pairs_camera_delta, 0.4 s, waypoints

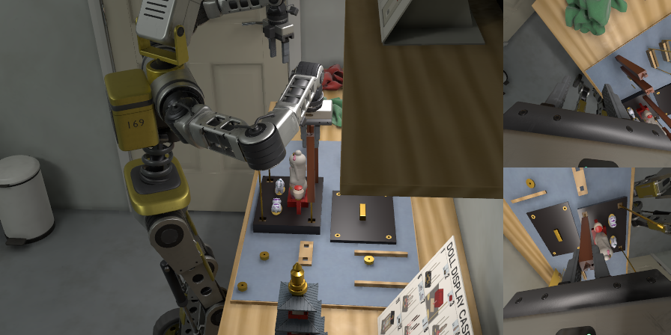R 155 -66 1733, 8 76 65, -99 -2 14, 20. L 92 -372 2210, 6 84 54, 57 42 -71, 57. Base. Camera 1186, -6 -84 -54

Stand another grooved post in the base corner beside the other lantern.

R: position x=+4 y=+51 z=+33 rotation rx=+0.1 ry=+0.0 rz=+0.0 grip=-19 | L: position x=+0 y=+0 z=+0 | base forward=+0 left=+0 turn_left=+0.0
